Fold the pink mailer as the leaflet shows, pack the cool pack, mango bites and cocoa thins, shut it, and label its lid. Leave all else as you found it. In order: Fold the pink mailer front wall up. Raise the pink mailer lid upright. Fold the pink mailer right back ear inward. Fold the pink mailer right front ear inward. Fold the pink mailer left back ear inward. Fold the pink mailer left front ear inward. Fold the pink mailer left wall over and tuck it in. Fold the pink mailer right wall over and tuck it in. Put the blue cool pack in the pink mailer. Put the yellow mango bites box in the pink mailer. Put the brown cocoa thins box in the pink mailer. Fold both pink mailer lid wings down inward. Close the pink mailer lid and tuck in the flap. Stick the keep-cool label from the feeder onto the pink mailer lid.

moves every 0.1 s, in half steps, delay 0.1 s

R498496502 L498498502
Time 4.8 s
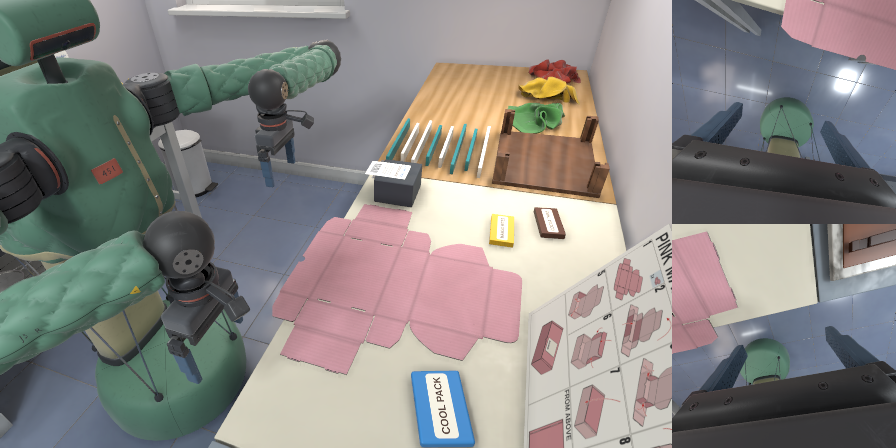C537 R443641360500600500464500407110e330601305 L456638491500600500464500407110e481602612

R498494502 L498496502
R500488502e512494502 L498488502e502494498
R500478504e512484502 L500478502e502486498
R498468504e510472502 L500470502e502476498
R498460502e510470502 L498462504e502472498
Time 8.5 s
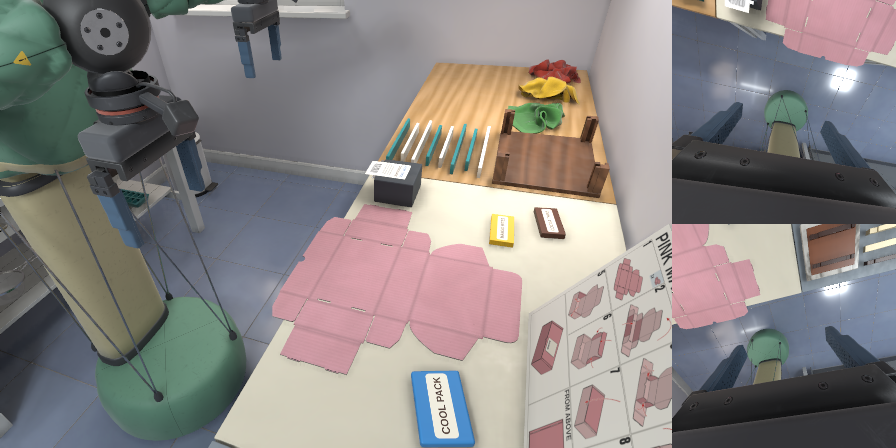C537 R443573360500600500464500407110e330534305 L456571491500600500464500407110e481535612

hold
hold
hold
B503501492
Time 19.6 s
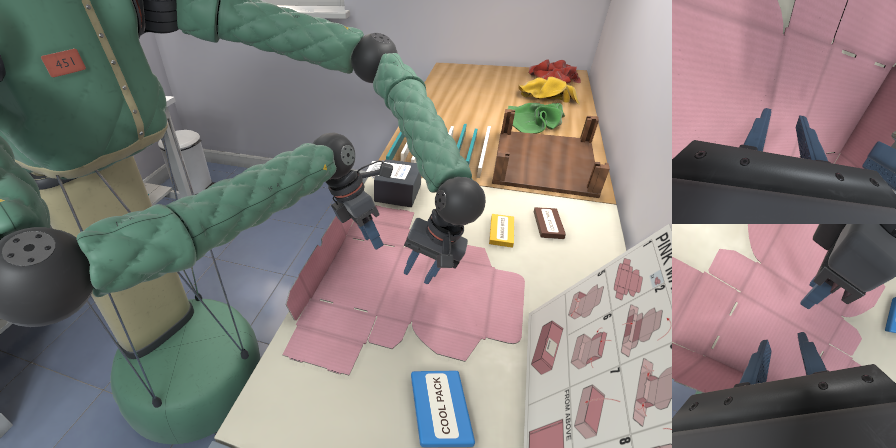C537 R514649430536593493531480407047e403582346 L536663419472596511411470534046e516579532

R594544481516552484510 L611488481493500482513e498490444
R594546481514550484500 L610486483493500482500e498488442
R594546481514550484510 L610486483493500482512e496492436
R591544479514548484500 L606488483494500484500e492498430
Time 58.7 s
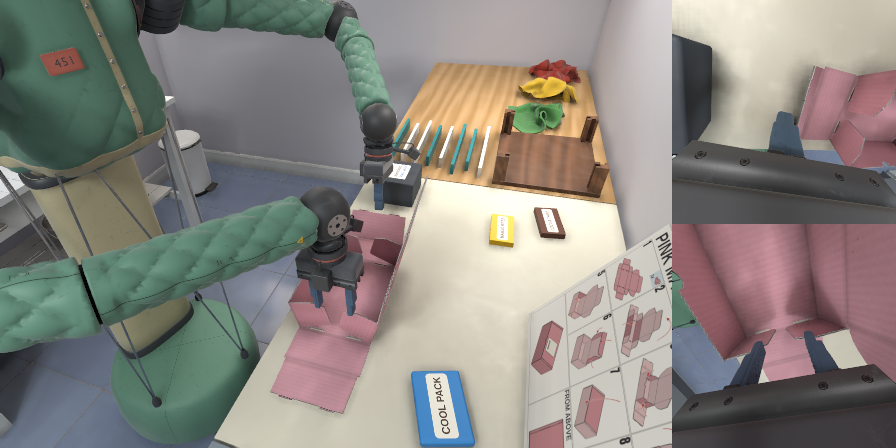C537 R490654391503600498593497463054e379582329 L517661477499597475467476409000e495575611

R494516512502500504500 L494542490492500500500
R494516510502500506500 L496532492494500500500
R494516506 L496516496496500500500
hold
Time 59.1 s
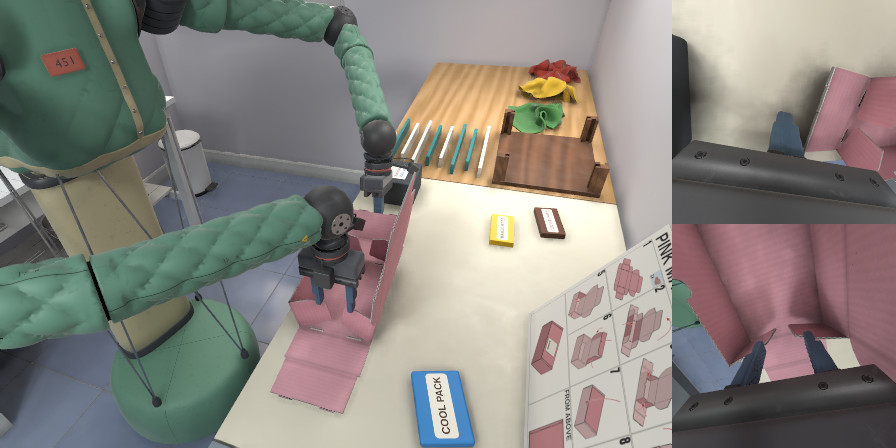C537 R490655393500600500593500463054e381582330 L517670475498595469468470410000e494578610

hold
hold
R496514498500500500493 L494496486498500500500
R496516498500500498487 L487494472
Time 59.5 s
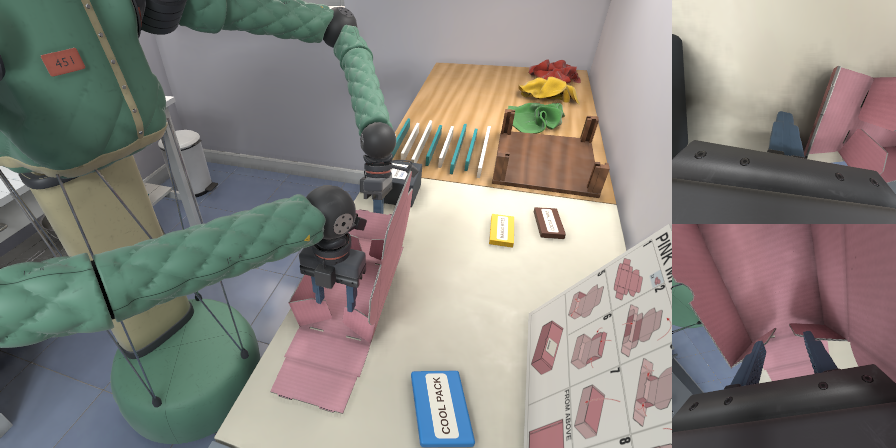C537 R490655394499600500593501462054e382582331 L517671475498595468468469411000e494579610

R496516498500502496500 L483492464496500500500
R498510498 L483486462496500500500
R496510498 L485478464494500500500
R496510498498500500500 L489470468490500500500
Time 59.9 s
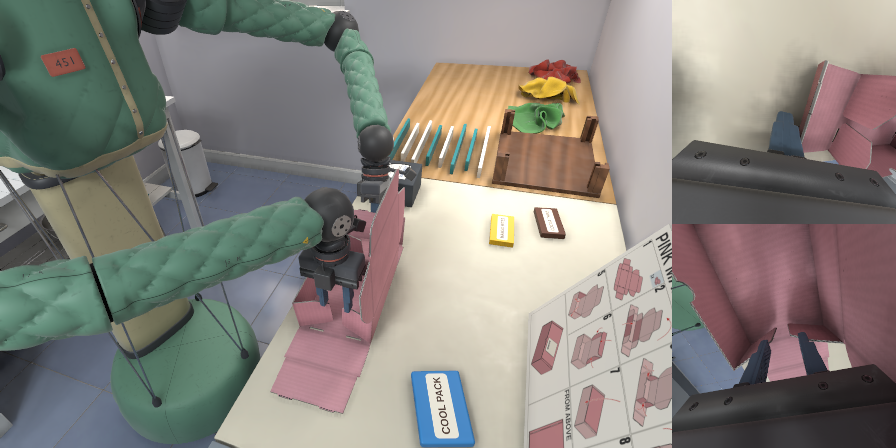C537 R490656394501600500592499462039e381583330 L514670469498594466468467411000e495581607

L493460474486500502500
L491452476484500504500
L489448470488500504500
L485448462490500502510
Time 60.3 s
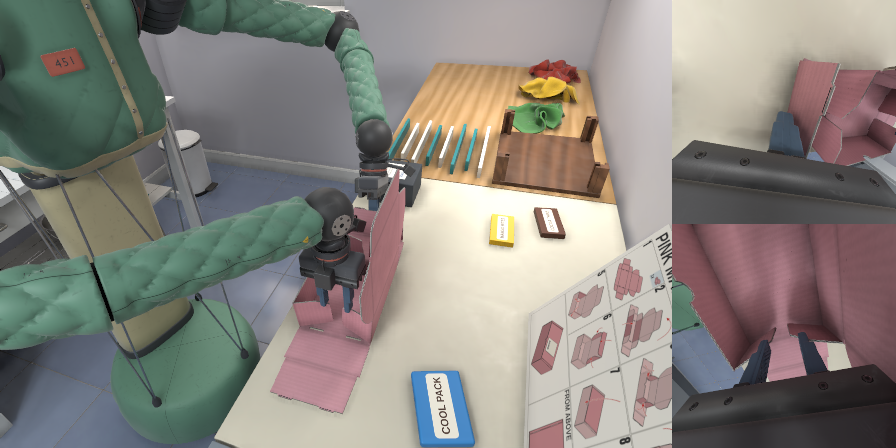C537 R490656394501600499592499462039e381583331 L513663463496591458468459415000e495581607

L483456454492500502500
L483466456492500502540e513508472
L487482468492502502540
L493494482492502502536
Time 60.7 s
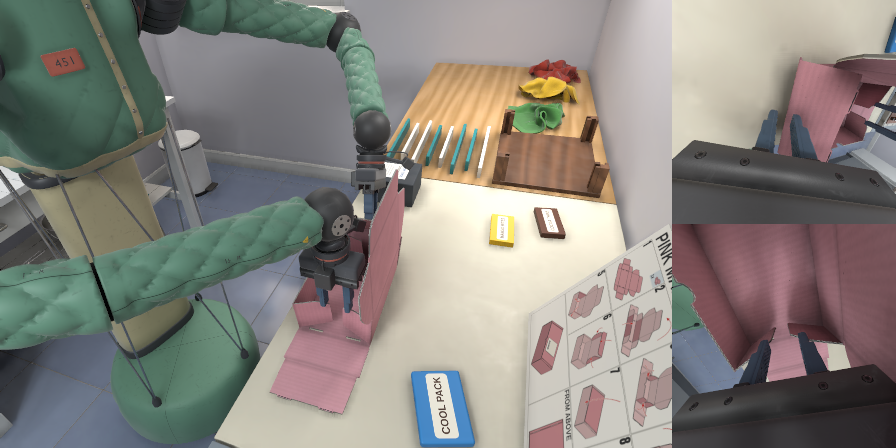C537 R490656394501600499592499462039e381583331 L510654454494588452469453417041e497581603

L496502494
hold
hold
R496510498500500498500 L497500482494500502500
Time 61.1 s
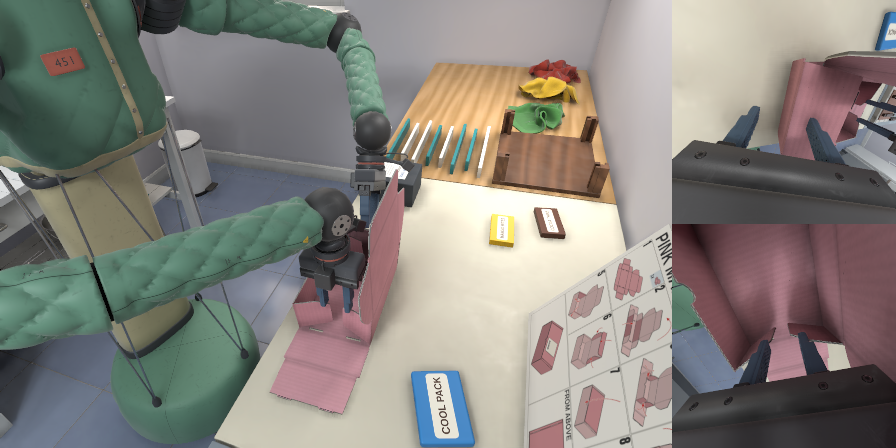C537 R490656394501600499592499462039e381583331 L510654453493586450469450419066e497582603

L497502466488500502494
R498510498498500496500 L495502454488500502500
L493498452492500500485
L487496450498498496500
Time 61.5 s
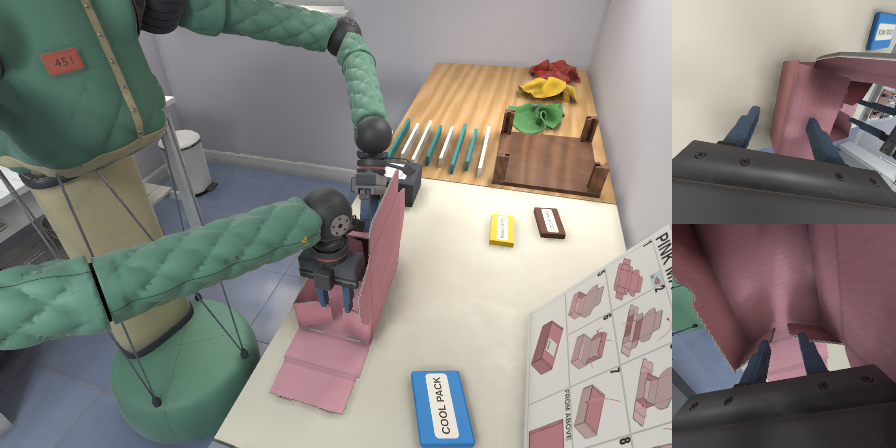C537 R491656394504600498592496462039e381583330 L509654446491582444470444423051e498586599

L487496454504496490497
L489500464514496486500
L493506478523496481497
L498508488529494479500
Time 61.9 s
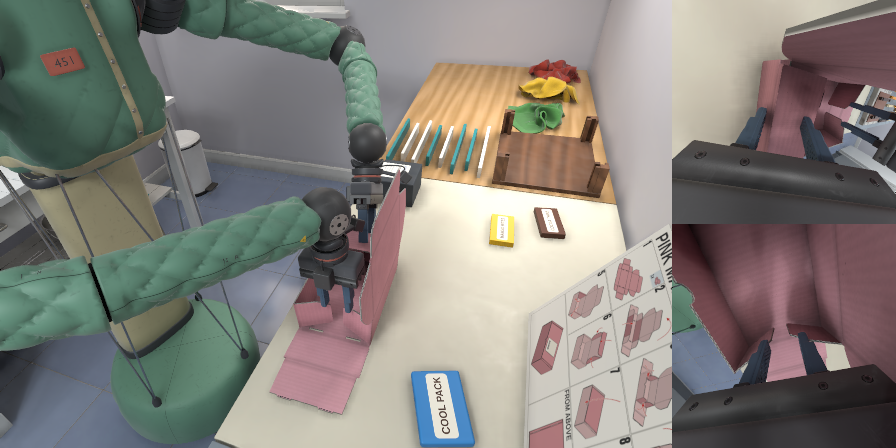C537 R491656394504600498592496462039e381583330 L507655438498586448468451419045e501590590

L500510494529494477497e522508437
L502510498529494477500
L502510498529494475500
L504512500529494473500
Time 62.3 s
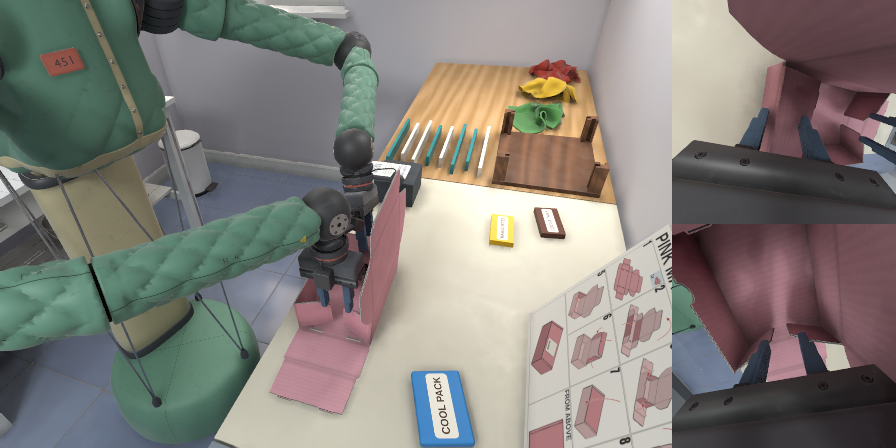C537 R491656394504600498592496462039e381583330 L508657437512593464465470411042e504591582

L504512500525494473496
L506512500521494471500
L506516500515494470497
L508518500505496472500
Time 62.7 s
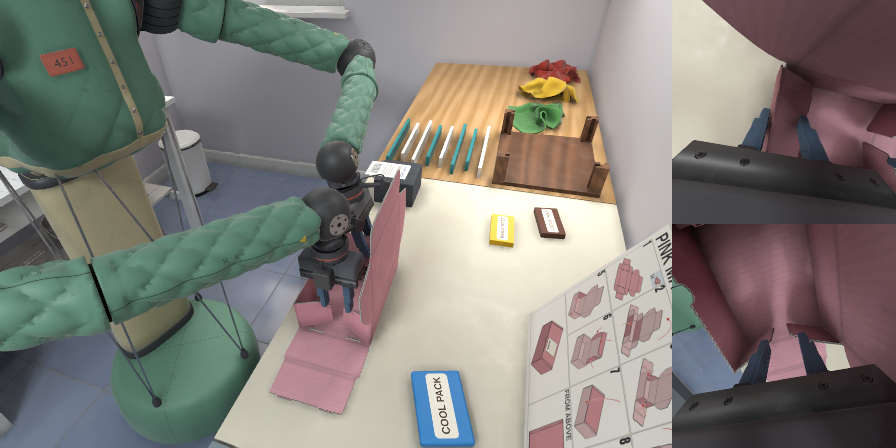C537 R491656394504600498592496462039e381583330 L509660437534593484466496406036e506594569

L510522500497498474490
L512520506495500478486e496512496
L510518510497500482490e498506498
L510520510498498486490
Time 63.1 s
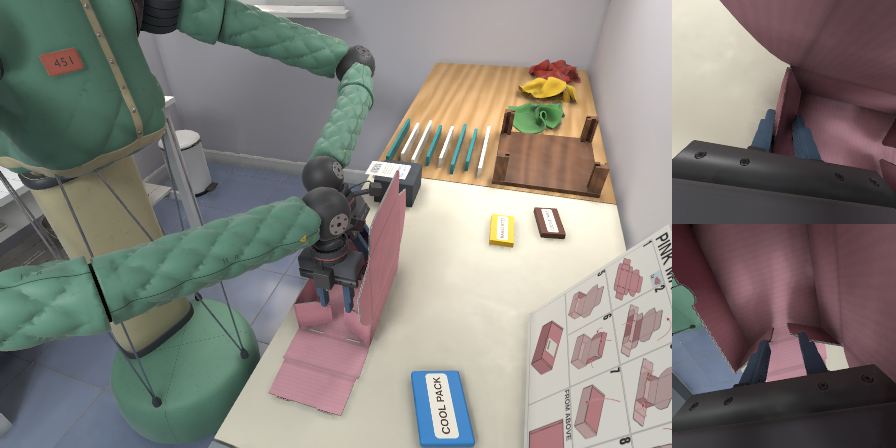C537 R491656394504600498592496462040e381583330 L511663437548586483467500406024e505596569

L508520508500498490490
R496510498500500500497 L508522506500498492500
L508522502502498496500
L506524504
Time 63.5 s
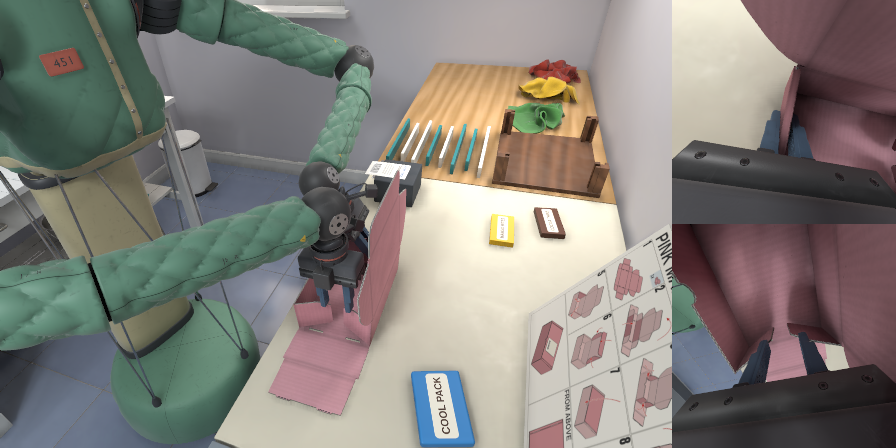C537 R491656394504600498592495462040e381583330 L513665438554582481467500406012e505597571

L504526504504498498497
L502528504506498498500
L502534504
L502538502
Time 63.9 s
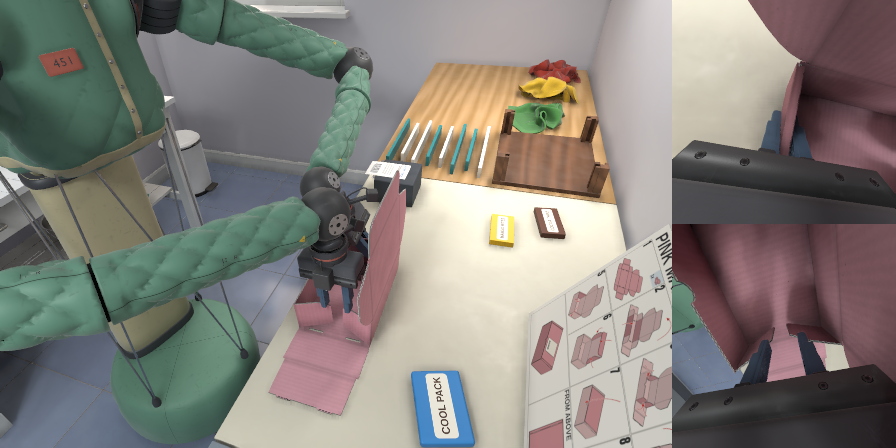C537 R491656393504600498592495462038e381583330 L513668439554582482467501406010e504598570

L502538502
L504538502
L504540502
L504540502
